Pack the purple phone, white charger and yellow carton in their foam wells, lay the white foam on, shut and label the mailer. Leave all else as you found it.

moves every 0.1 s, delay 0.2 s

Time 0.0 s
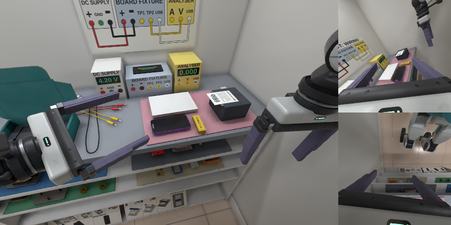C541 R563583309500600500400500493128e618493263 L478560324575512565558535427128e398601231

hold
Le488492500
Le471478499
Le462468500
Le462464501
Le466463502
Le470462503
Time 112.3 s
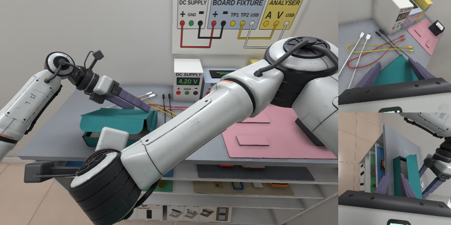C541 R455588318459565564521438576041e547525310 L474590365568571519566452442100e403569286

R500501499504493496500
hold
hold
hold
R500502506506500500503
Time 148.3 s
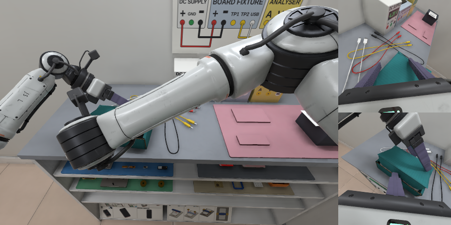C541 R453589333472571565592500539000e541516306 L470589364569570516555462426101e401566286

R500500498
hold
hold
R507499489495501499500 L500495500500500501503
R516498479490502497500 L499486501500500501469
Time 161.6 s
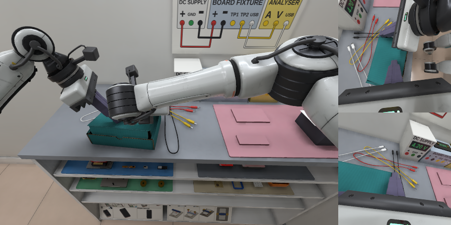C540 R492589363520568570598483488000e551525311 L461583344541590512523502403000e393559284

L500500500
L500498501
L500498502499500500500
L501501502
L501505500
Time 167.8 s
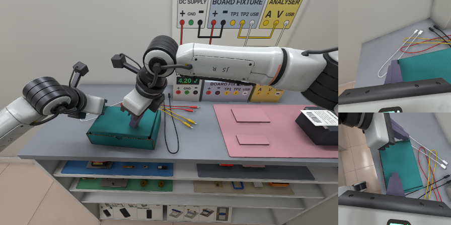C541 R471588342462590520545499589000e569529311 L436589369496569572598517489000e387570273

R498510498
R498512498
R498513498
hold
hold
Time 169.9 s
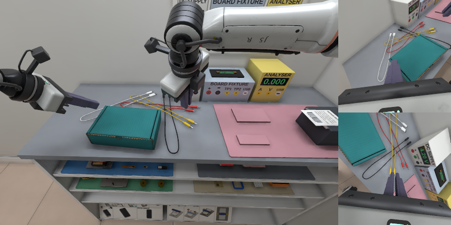C541 R517575355514590541564460566006e579511305 L438580358540573556575509435000e376561261

R550496510506511486500e504492496 L502496487498518498500
R550495510506511486503 L502496487498518498500
R549497508505511486500 L502496487498518498500
R549497506505511486500 L501495487498518498500
R547501501506511486500 L501496487498517498500
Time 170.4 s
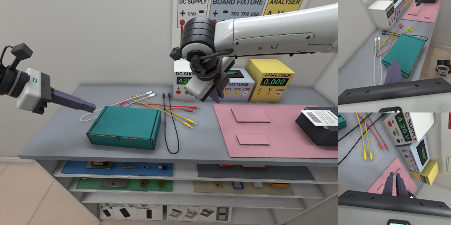C541 R547573361547577544561436546011e584508303 L439577350560572534546503411000e376560263

R545505495506510486503 L501496489498515498500
R543509491506510486500 L501498493499509499500
R542510489506511486500
R542511487505511486500
R542511487505511486500
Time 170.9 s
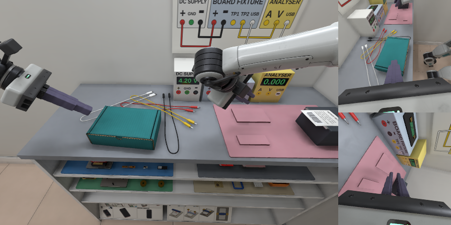C541 R570575360571558540551419529014e586510303 L440575345569571517523500403000e379560267

R541511487506511486500
R540510487506510486504e500514504
R540510487505510486500e498512504
R539510487505510487500e497511504
R534508488505509489500e495509504
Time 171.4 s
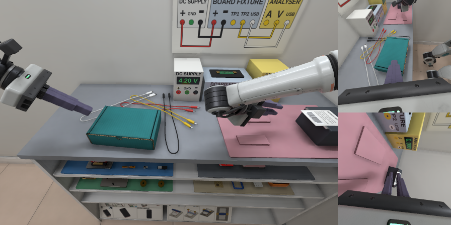C541 R595581352591531527529405509014e587518305 L440575345569571517523500403000e379560267

R527506491504507491500e496507503
R515504495502504495500e497505502
hold
hold
hold
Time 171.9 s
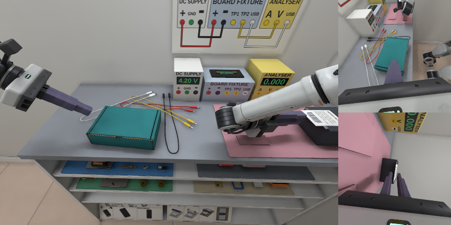C541 R609584348598514517514401500018e586522306 L440575345569571517523500403000e379560267

hold
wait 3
R500500499
hold
L500500499
hold
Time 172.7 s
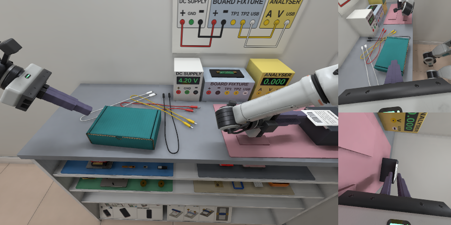C541 R608584347598514517514401500018e586521306 L440575345569571517523500403000e379560267

hold
R508500500
R515501501
R519502502
R519502503
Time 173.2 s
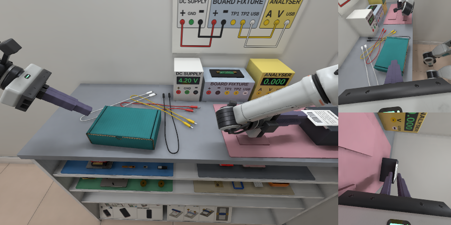C541 R610584347598514517514401500018e587521306 L440575344569571517523500403000e379560267

R518502503
R516502503
R510502502
hold
hold
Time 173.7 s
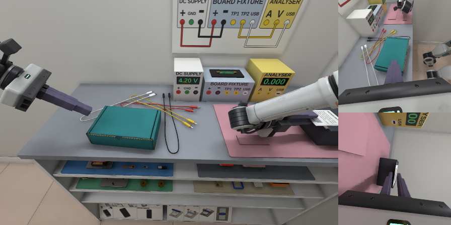C541 R620585349598514516514401500018e592521303 L440575344569571517523500403000e379560267

hold
R500500500500500500482
hold
hold
hold
hold
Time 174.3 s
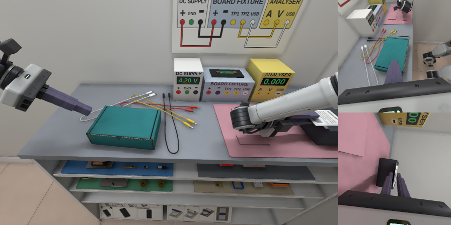C541 R620584349598513517513401499000e592521303 L440575344569571517523500403000e379560267

hold
hold
hold
R497499500
R494492500
R490483501499498502500
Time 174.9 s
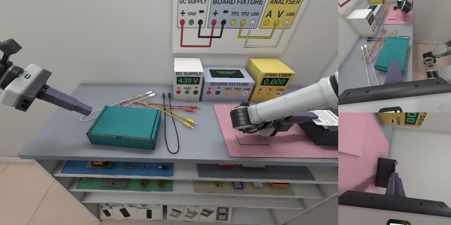C541 R621584349598513517513401500000e592521303 L440575344569571517523500403000e379560267

R490477501499496503500 L499500500
R490474502498493504500
R488472504496490505500
R483475507495487506500
R480481509495485507500
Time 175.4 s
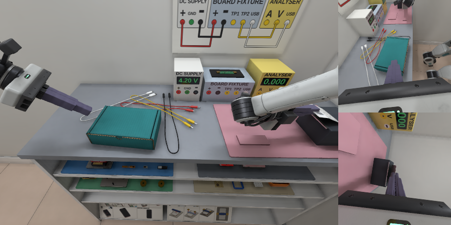C541 R615574350595519524518402504000e596509298 L439575345569571517523500403000e379560267

R479487510494484508500
R479491511494484508500
R478493511494484507500e518497485
R477494511494484507500e524508486
R478495510494484507500e525510485
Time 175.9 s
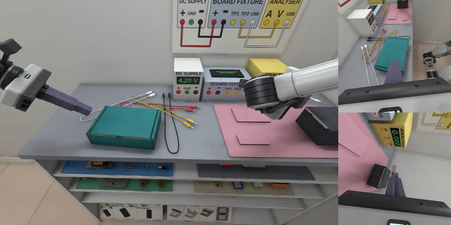C541 R605566354583534545528406519000e601501290 L440575345569571517523500403000e379560267

R478495509494484507500e522511485
R477494509495484507500e520511486
R476495509495483506500e519512487
R475496508496482505500e517513488
R475497506496482505500
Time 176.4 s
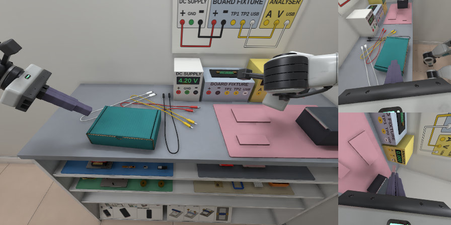C541 R592562360558550564531414540000e616507281 L440575345569571517523500403000e379560267

R475497505496482504500
R474497505497482503500
R474498504497482503500
R474498503497482503500
R473498502498481502500
